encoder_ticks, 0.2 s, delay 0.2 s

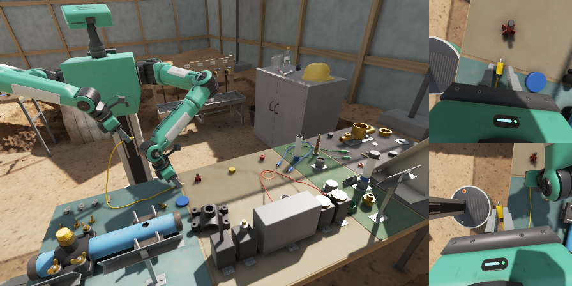R joints 115 18 -115 109 -58 45 148, 472 67 231, -12 40 -91, 96 28 0, 13. L joints 89 30 -117 92 81 -84 162, 588 231 26, -5 37 -93, 99 13 0, 30. Torso joints 667. Base. Camera 1329 184 642, -82 25 -51, 33 94 -6
3356,2251,737,3287,1389,2564,3732,13,3065,2391,719,3098,2968,1093,3894,30,667,0,0,2048

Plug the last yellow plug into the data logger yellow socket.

3356,2250,737,3286,1389,2563,3731,0,3050,2386,717,3087,2957,1103,3896,30,667,0,0,2048
